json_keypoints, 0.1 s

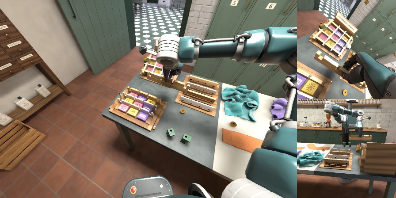R 545 -151 189, 0 -1 -100, 84 -54 0, 7, tips 15 35 125, 23 57 126, 7 57 126, -10 40 62, -20 37 57. Base. Camera 129 -12 554, 62 -6 -78, -10 -99 0
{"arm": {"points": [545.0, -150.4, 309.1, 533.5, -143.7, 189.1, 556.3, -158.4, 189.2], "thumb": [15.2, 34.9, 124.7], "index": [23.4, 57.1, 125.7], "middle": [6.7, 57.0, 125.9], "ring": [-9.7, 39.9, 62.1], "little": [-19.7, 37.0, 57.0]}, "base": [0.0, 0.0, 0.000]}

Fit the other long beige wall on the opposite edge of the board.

{"arm": {"points": [518.7, -97.2, 299.6, 510.1, -92.3, 179.6, 526.9, -103.2, 179.6], "thumb": [16.5, 49.7, 119.9], "index": [21.9, 49.3, 123.0], "middle": [6.0, 49.9, 122.7], "ring": [-10.0, 40.0, 61.8], "little": [-19.0, 36.9, 57.2]}}
